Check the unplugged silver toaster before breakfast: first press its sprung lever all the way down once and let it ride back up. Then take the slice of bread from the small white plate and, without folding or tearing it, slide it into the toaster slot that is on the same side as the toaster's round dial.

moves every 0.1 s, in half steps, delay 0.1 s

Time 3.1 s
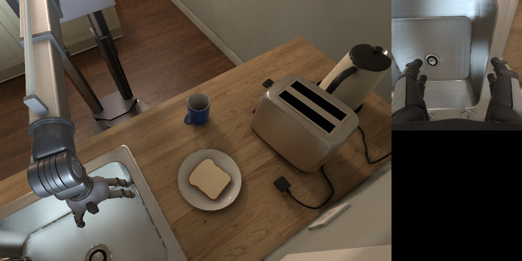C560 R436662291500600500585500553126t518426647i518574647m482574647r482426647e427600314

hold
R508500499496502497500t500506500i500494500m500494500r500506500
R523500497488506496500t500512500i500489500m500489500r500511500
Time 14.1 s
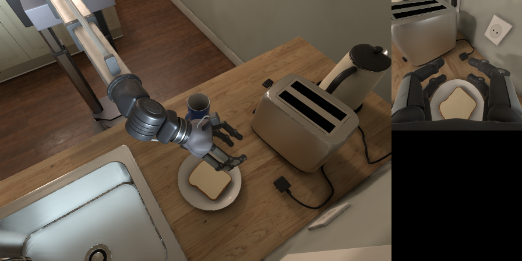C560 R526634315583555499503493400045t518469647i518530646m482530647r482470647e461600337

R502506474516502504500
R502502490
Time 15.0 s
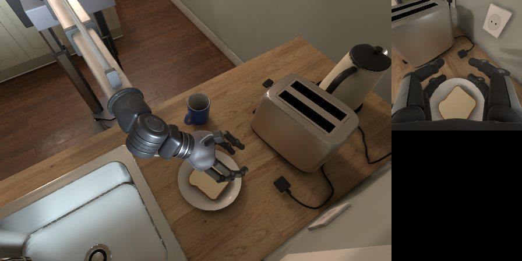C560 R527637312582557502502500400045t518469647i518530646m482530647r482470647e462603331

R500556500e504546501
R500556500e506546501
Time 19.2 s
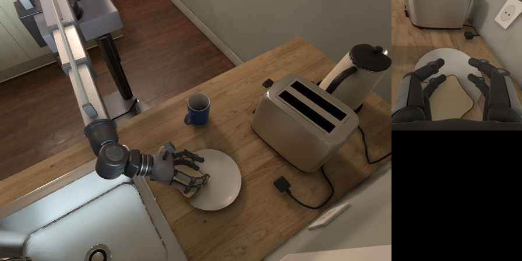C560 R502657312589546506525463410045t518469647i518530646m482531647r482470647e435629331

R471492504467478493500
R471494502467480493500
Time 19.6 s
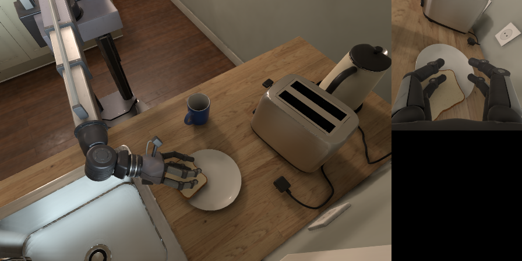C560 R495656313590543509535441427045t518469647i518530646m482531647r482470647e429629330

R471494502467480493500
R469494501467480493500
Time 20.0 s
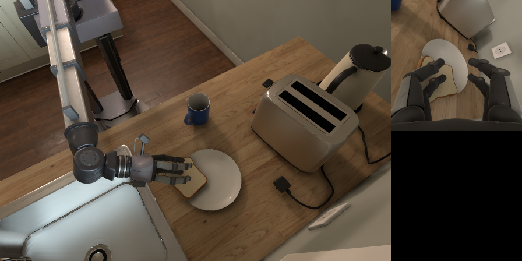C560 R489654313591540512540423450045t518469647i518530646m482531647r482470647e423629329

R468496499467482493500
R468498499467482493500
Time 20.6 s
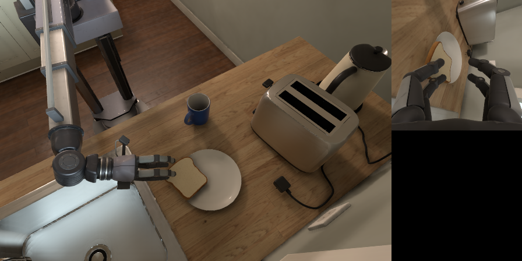C560 R478654313591540514541409492045t518469647i518530646m482531647r482470647e412629327

R480540497477490519500
R498558500487494530500
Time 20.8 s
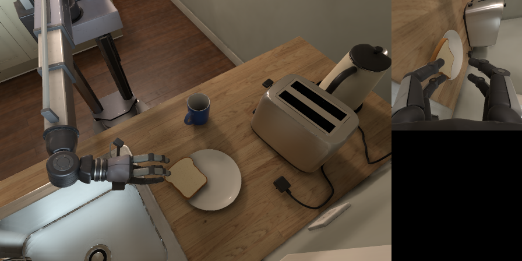C560 R474656312589544513544410504045t518469647i518530646m482531647r482470647e412629327

R524558504493498531500
R540546506496500526500
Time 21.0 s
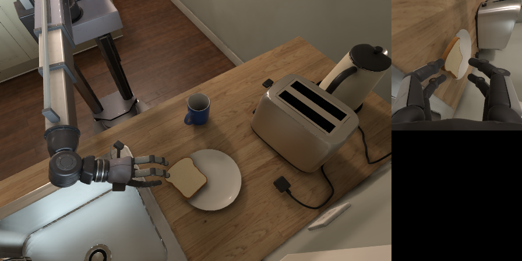C560 R475663312583555513554416508045t518469647i518530646m482531647r482470647e417629328

R543526507498502516500
R540510504
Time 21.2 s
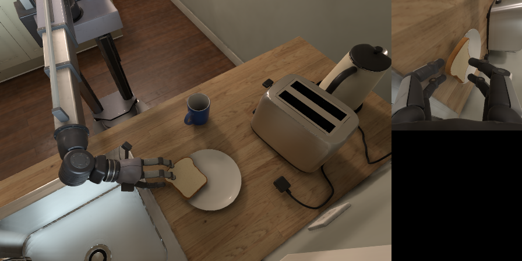C560 R479667313578562512561422509045t518469647i518530646m482531647r482470647e423629329

R530502505
R522500503
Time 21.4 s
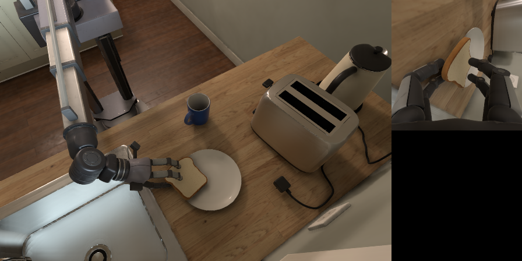C560 R483668313577563511562422509045t518469647i518530646m482531647r482470647e426629329

R516500502
R510500502
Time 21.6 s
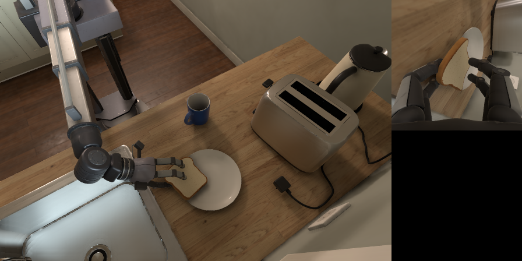C560 R485668314577563511562422509045t518469647i518530646m482531647r482470647e428629329

R504500501
hold
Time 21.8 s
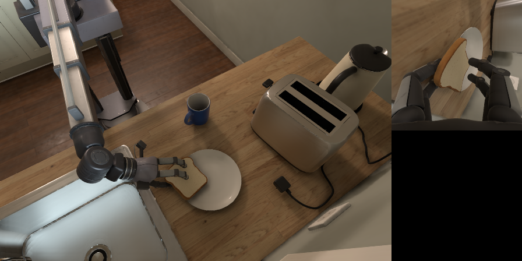C560 R486668314577563511562422509045t518469647i518530646m482531647r482470647e428629329

hold
R500502500t500506500i500495500m500494500r500506500
R498504500500498502500t500511500i500489500m500488500r500511500
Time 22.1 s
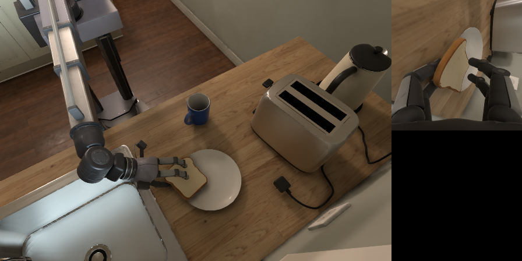C560 R486668314577563511562422509043t518471647i518530646m482530647r482470647e428629329

R496502499t500512500i500488500m500487500r500512500
R496498499500500500500t500512500i500488500m500487500r500512500
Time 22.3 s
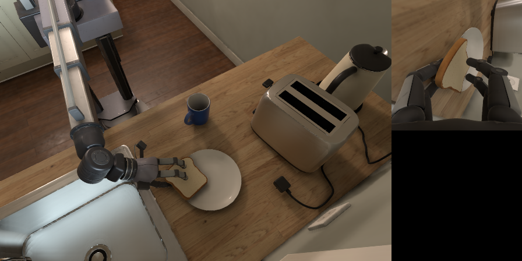C560 R486669314576563512563423510027t518479647i518522646m482521647r482478647e428629329

R496496499t500505500i500490500m500494499r500507500
R496498499500500498500t500505500i500495500m500494499r500505500
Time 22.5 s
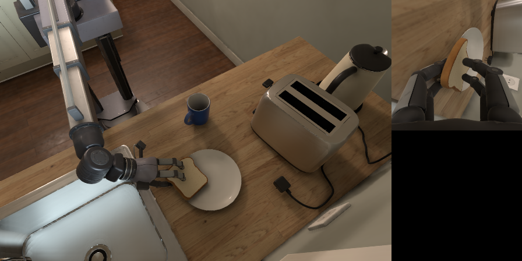C560 R485668314577563512562422509016t518485647i518516647m482515647r482483647e428629329

R496496499500500498500t500501499i500499499m500498499r500502499
R496496499t500504499i500497499m500495499r500505498
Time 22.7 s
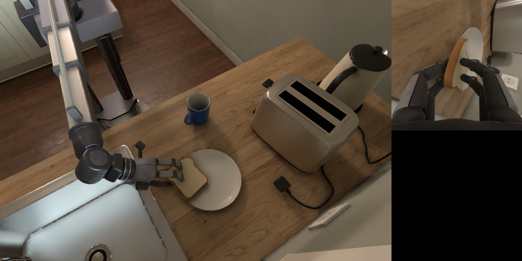C560 R485668314577563512562422509012t518486647i518514646m482514646r482484647e427629329

R496496499500500498500m500495499r500505498
R498498500500500498500
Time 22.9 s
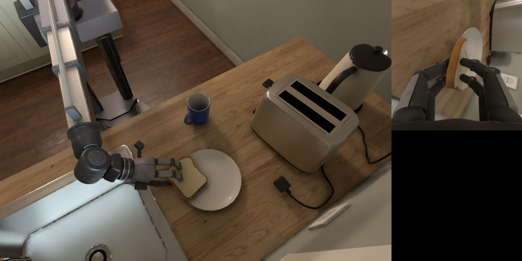C560 R485667313578562512561421509009t518487646i518513646m482511646r482487646e427629329

R498498500
R498498500500500498500t500502499i500498499
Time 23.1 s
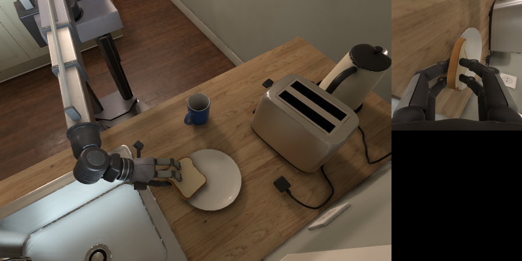C560 R484667313578562512561421509008t518488646i518512646m482510646r482488645e426629329

hold
Rr500502500
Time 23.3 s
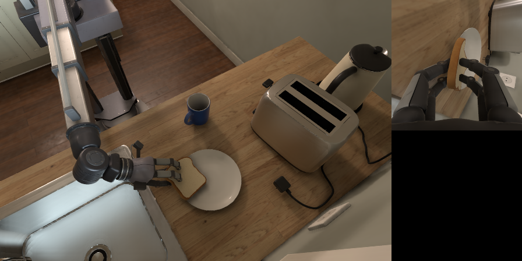C560 R484667313578561512560421509007t518489646i518512645m482510646r482488645e426629329

Rt500501500
R498500500
hold
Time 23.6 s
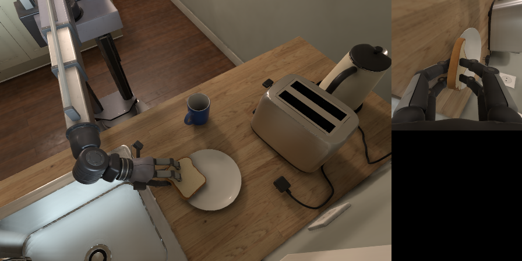C560 R484667313578561512560421509007t518489646i518511645m482510646r482488646e426629329

Rm500498499r500502499
hold
R500494500t500501500
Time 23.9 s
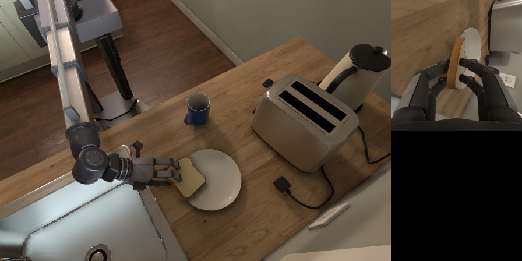C560 R484667313578561512560421509007t518489646i518511645m482510645r482488646e426629329

R500484500e500484500
R500472500e500472500
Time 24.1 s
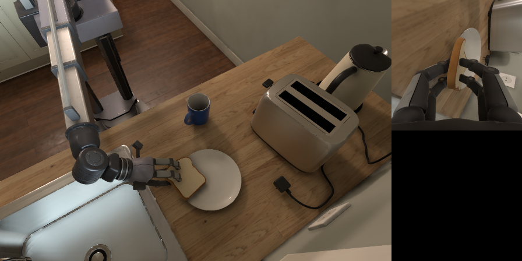C560 R484666313578561512560421509006t518489646i518511645m482509645r482489645e426628329

R500460500i500498500e500462500
R500450500e498456500
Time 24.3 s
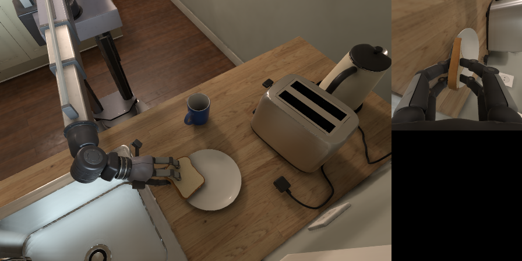C560 R484663313578561512560421509006t518489646i518511645m482509645r482489645e426624329

R500442500r500502500e496454499
R500446500t500502500m500498500e496456499
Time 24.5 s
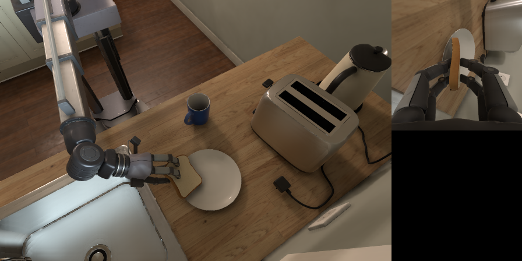C560 R484657313579560512560420509006t518489646i518511646m482509645r482489645e425619329

R500446500e498456500
R500446500e498456500
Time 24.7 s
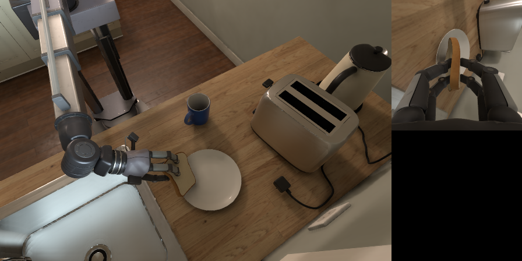C560 R484652313579560512559420509005t518490646i518511646m482509646r482489646e425614329

R500448500m500497499r500502499e498456500
R500450500e500456500
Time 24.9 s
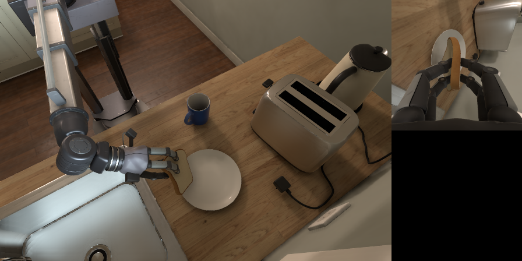C560 R484646313580559512559419509005t518490646i518511646m482509646r482489646e425609329

R500450500m500498500r500502500e500456500
R500448500m500499500r500501500e500456500
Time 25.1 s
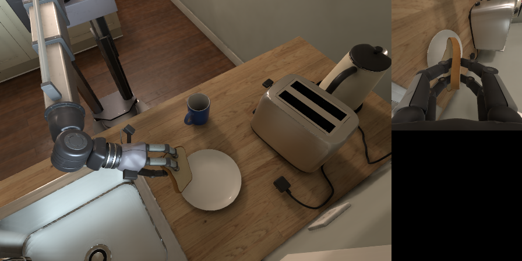C560 R484642313579559512559420509005t518490646i518511646m482509646r482489646e425604329

R500448500i500499500e498456500
R500448500e498456500
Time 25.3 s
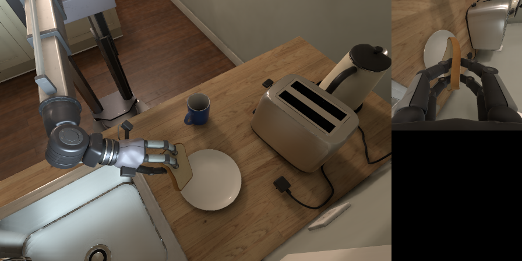C560 R484636313580559512559420509005t518490646i518511646m482509646r482489646e425599329

R500450500e500456500
R500452500e500456500
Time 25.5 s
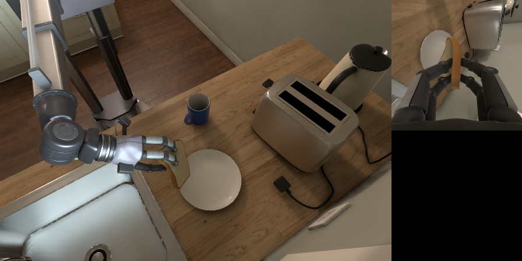C560 R484631313580559512559419509005t518490646i518511646m482509646r482489646e425594329

R500448500r500501500e500456500
R500452500i500499500e500456500
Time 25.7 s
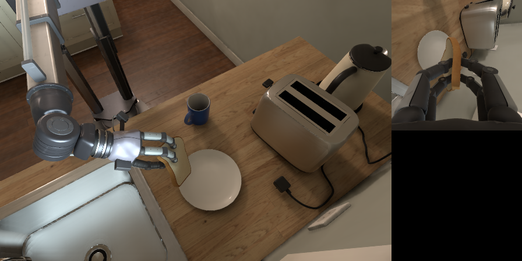C560 R484627313579560512559420509005t518490646i518511646m482509646r482489646e425589329

R500460500e504456501
R500474500e504468501
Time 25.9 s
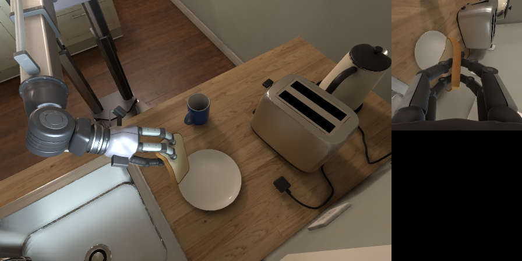C560 R484622313579560512559420509005t518490646i518511646m482509646r482489646e426584329

R500486500e502486500
R500498500
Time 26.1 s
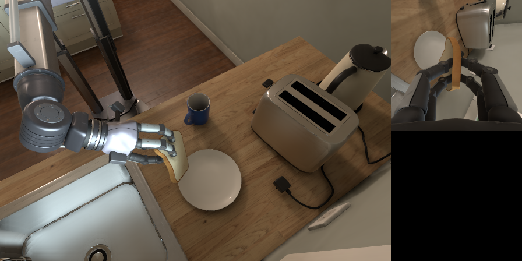C560 R484619313578561512560421509005t518490646i518511646m482509646r482489646e426582329

hold
hold
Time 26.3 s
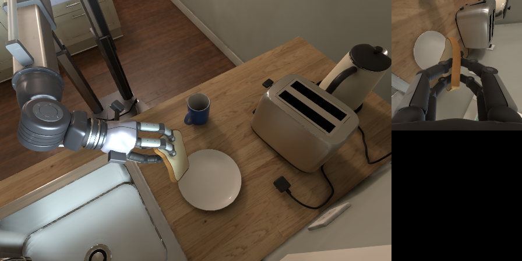C560 R484619313578561512560421509005t518490646i518511646m482509646r482489646e426582329

hold
hold
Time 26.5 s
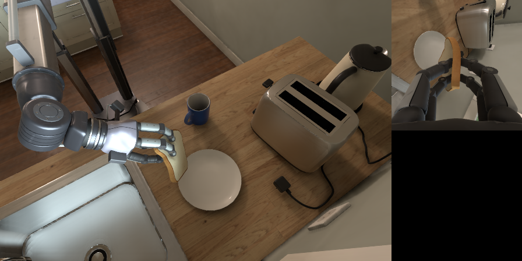C560 R484619313578561512560421509005t518490646i518511646m482509646r482489646e426582329

hold
hold
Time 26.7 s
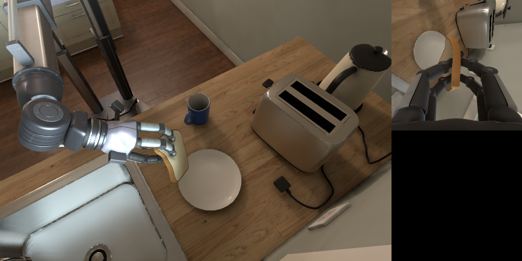C560 R484619313578561512560421509005t518490646i518511646m482509646r482489646e426582329

R508496503505506497500
R515490506511512494500
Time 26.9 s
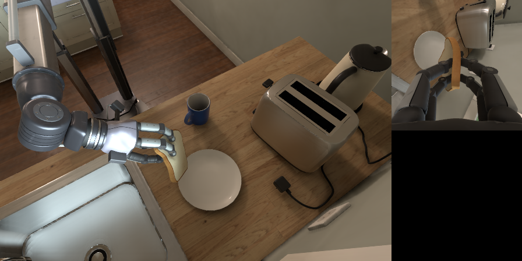C560 R484619313579561512560421509005t518490646i518511646m482509646r482489646e426582329

R523482512517520493500
R528478514524524489500
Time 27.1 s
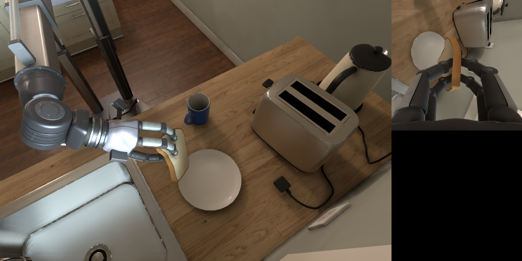C560 R486618314581558510558419501005t518490646i518511646m482509646r482489646e427582331

R532476517526526488500
R532476515526526488500
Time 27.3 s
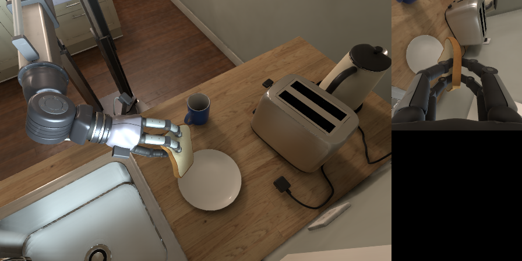C560 R490615316584554508555417488005t518490646i518511646m482509646r482489646e428582334

R532474515526526488500
R534476515526526488500
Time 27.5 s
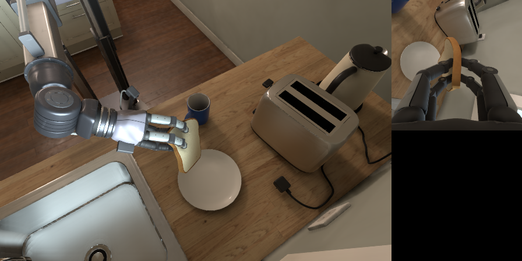C560 R493613317587550504549417475005t518490646i518511646m482509646r482489646e429582338

R536478518526526490500
R536478518526526490500
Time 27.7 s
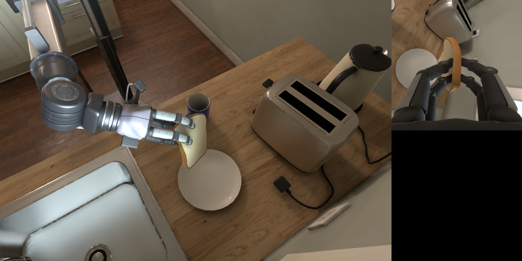C560 R497610319589545500542418462005t518490646i518511646m482509646r482489646e432582342

R534480517528526490500
R536482518528524488500
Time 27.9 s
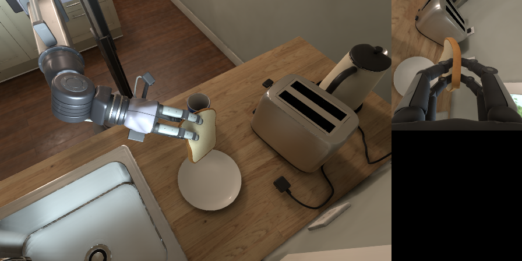C560 R501608321590542496535421450005t518490646i518511646m482509646r482489646e434582346

R538484518528524488500
R538486518528524490500
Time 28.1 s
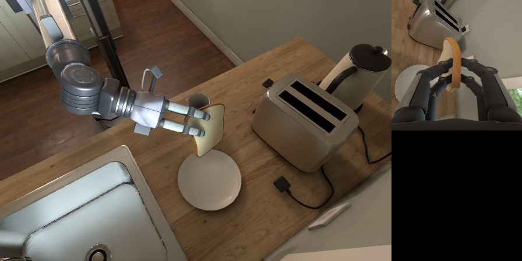C560 R505606322592539492526425439005t518490646i518511646m482509646r482489646e437582350

R538488518528524490500
R538490518528524492500
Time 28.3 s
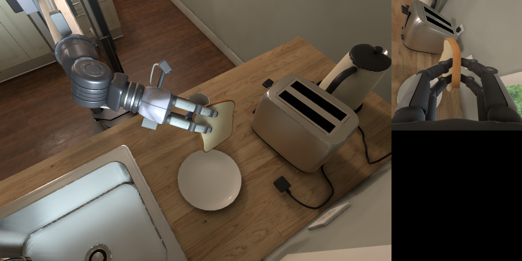C560 R509605324592537488518432429005t518490646i518511646m482509646r482489646e440582354

R540492518529526492500
R540494518530526490500
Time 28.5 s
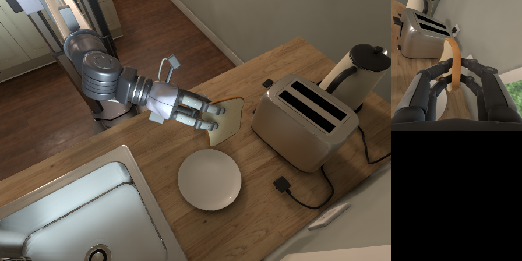C560 R514604326592535483509439421005t518490646i518511646m482509646r482489646e444582358

R540494518528524490500
R540496518528524490500
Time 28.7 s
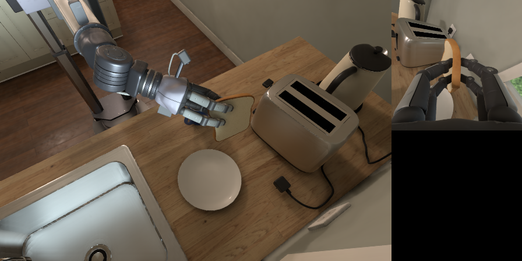C560 R518603328591534478499448414005t518490646i518511646m482509646r482489646e448582363

R540496518530524490500
R539498520530524490500
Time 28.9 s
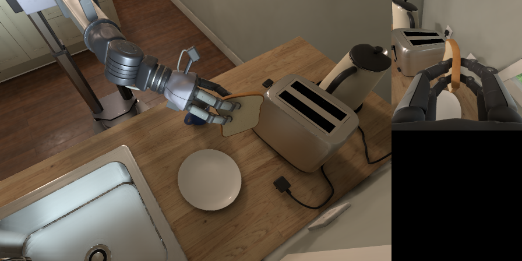C560 R522603330590533473489458410005t518490646i518511646m482509646r482489646e453582367

R541498520528524490500
R542498518528524490500
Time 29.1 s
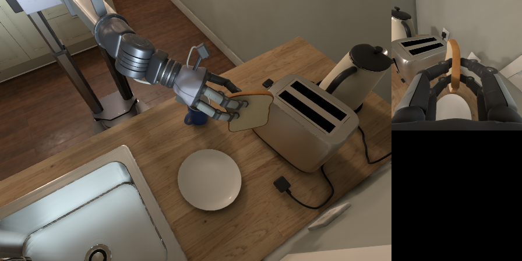C560 R527603332589533469479469407005t518490646i518511646m482509646r482489646e457582371

R546500519528524490500
R547500521526526490500
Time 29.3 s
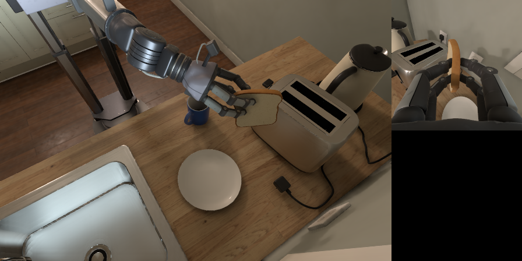C560 R531603333587533464470479407005t518490646i518511646m482509646r482489646e462582375

R553500524526526490500
R557500527524528487500
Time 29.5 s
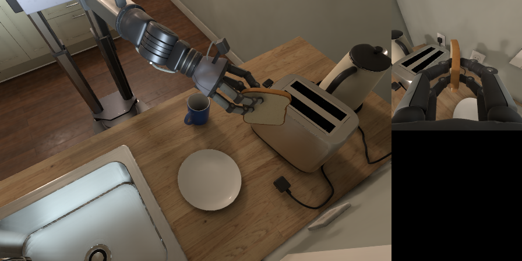C560 R536603336585533459460489409005t518490646i518511646m482509646r482489646e469582380

R563500528522530489500
R566500530518528491500
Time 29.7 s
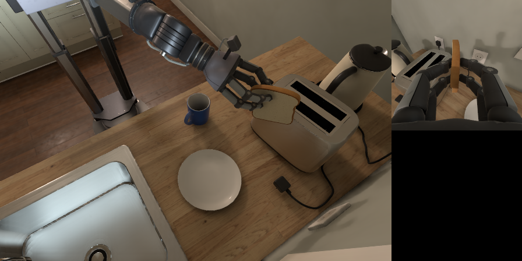C560 R543603338582533453451499413005t518490646i518511646m482509646r482489646e477582386

R570502531513526494500
R570502531507526497500
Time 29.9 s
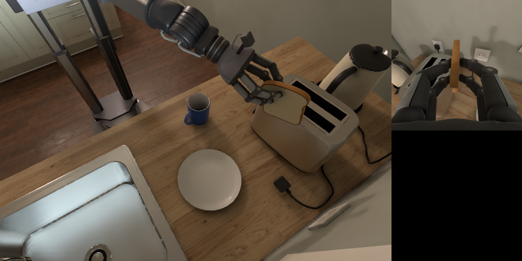C560 R550603342578534447442506419005t518490646i518511646m482509646r482489646e486582391

R568502531502524500500
R565502528499520504500
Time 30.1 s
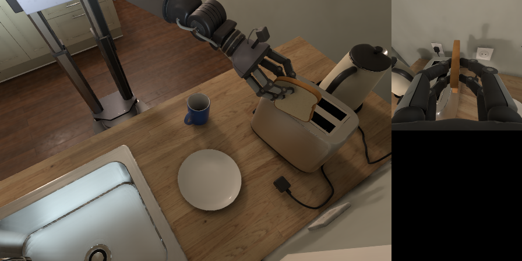C560 R558603345573534441435507424005t518490646i518511646m482509646r482489646e495582397

R559502525497518506500
R551502522497514506500
